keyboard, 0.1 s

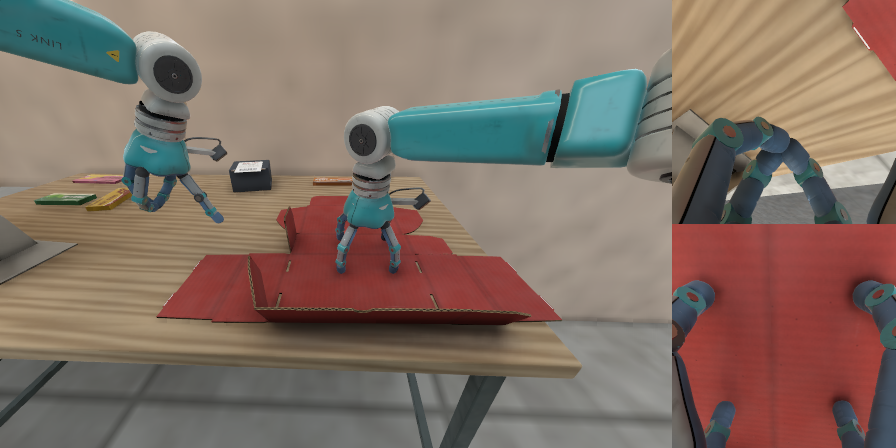R 55 266 394, 0 99 12, -71 8 -70, 113, tips 0 -63 123, 63 0 124, 0 63 124, -63 0 123. L -302 169 381, -39 92 2, 92 39 1, 96, tips 0 102 102, 5 0 116, 0 -7 117, -5 0 116. Base. Head -2 28. Camera 1066, 0 47 88, 100 0 0

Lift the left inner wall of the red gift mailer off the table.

R> x1 index 0 0 -1 L> a14 f7 s12 j2 x15
